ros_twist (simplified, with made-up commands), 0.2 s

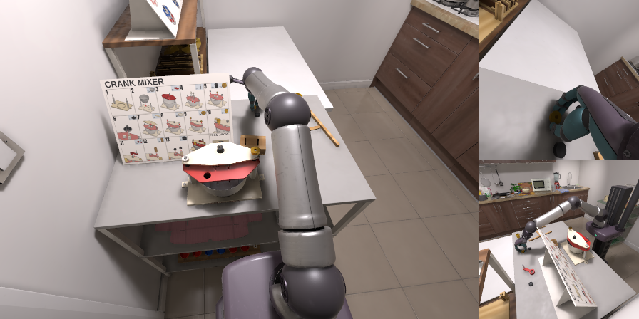R 820 -14 15, 0 1 -100, 92 -40 0, 23, tips 15 27 125, 24 64 126, 6 65 125, -10 40 66, -21 39 59. Base. Camera 18 145 634, 62 -7 -78, -11 -99 0

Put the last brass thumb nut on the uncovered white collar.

twist: {linear: {x: 0.000, y: 0.000, z: 0.000}, angular: {x: 0.00, y: 0.00, z: 0.00}}
gripper: {position: 0.021}
thumb: {thumb_x: 0.000, thumb_y: -0.022, thumb_z: -0.004}
index: {index_x: 0.001, index_y: 0.023, index_z: -0.002}
middle: {middle_x: 0.000, middle_y: -0.016, middle_z: 0.000}
ring: {ring_x: 0.000, ring_y: 0.000, ring_z: 0.000}
little: {little_x: 0.000, little_y: 0.000, little_z: 0.000}
cmd_vel: {linear: {x: 0.000, y: 0.000}, angular: {z: 0.00}}
